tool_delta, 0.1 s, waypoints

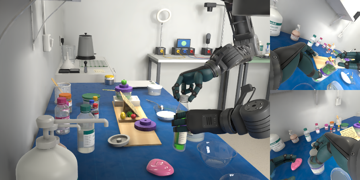R 174 251 893, -32 71 -63, -89 0 45, 24, tips 16 26 124, 24 64 126, 6 66 125, -10 43 55. L 176 293 787, -11 44 89, 99 1 12, 66, tips 15 -6 125, 21 -87 125, 4 -87 125, -12 -88 122. Base. Camera 433, 1 25 97, 100 -3 0

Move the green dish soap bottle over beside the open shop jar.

R499500499500500499509t500495500i500505500m500505500r500500500 L500500500500500500501t500500500i500500500m500500500r500500500 B500500500
